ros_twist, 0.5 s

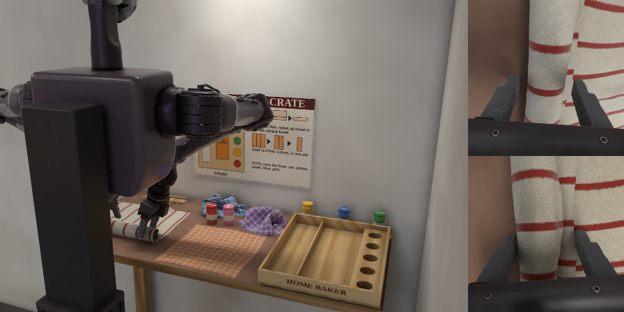R 317 95 31, -1 34 -94, 100 0 -1, 63. L 301 218 44, 38 0 -93, 93 -1 38, 58. Base. Camera -828 -661 672, 89 35 -28, 37 -93 0

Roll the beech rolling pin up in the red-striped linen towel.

right_twist: {linear: {x: 0.000, y: 0.000, z: 0.000}, angular: {x: 0.00, y: 0.00, z: 0.00}}
right_gripper: {position: 0.063}
left_twist: {linear: {x: 0.010, y: 0.004, z: -0.024}, angular: {x: 0.02, y: -0.27, z: 0.00}}
left_gripper: {position: 0.058}
cmd_vel: {linear: {x: 0.000, y: 0.000}, angular: {z: 0.000}}
